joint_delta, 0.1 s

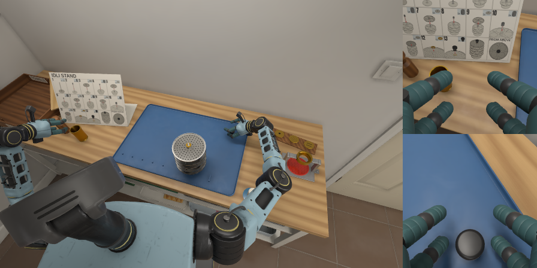R joints 58 44 -57 51 112 -57 21, 660 -294 48, 45 61 -66, 80 -60 0, 46, tips 19 -31 131, 19 31 131, -19 31 131, -19 -31 131. L joints 8 48 37 120 57 -93 91, 481 469 272, 76 0 -64, 0 -100 0, 34, tips 19 25 131, 19 -25 131, -19 -26 131, -19 26 131. Torso joints 679. Base. Camera -13 -201 892, 60 6 -80, 6 -100 -4

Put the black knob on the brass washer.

R509504475499519508495501t500500500i500500500m500500500r500500500 L500500500500500500500501t500500500i500500500m500500500r500501500 B500500500
